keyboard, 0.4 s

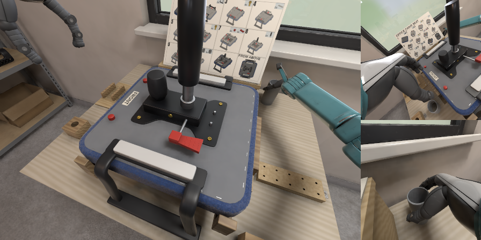R 442 445 608, -23 71 67, 95 0 32, 79, tips 15 0 124, 24 94 125, 6 94 125. L -241 135 310, 20 97 -12, -53 0 -85, 69, tips 16 -5 124, 23 -89 125, 7 -89 125. Base. Camera 540, 0 75 67, 100 0 0

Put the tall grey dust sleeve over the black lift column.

R> f1 x10 thumb 0 5 0 index 0 -6 0 middle 0 -5 0
